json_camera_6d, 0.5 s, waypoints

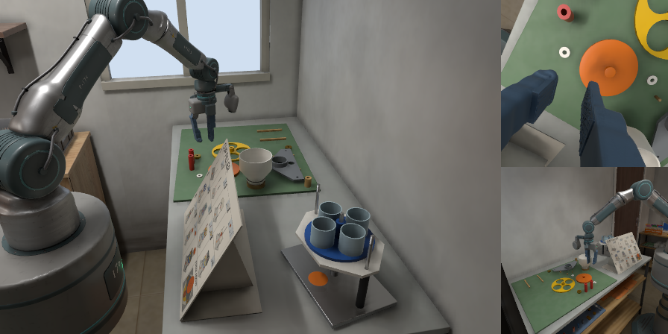R -150 -108 1352, 1 88 48, 90 -22 38, 30. Base. Camera 733, -1 -87 -49
{"arm": {"position": [-0.150, -0.108, 1.352], "rotation": [-0.436, -0.428, 0.792, 0.900, -0.221, 0.376], "gripper": 0.030}, "base": [0.000, 0.000, 0.000]}

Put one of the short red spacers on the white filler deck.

{"arm": {"position": [-0.223, -0.081, 1.425], "rotation": [-0.371, -0.450, 0.812, 0.929, -0.189, 0.319], "gripper": 0.030}, "base": [0.000, 0.000, 0.000]}
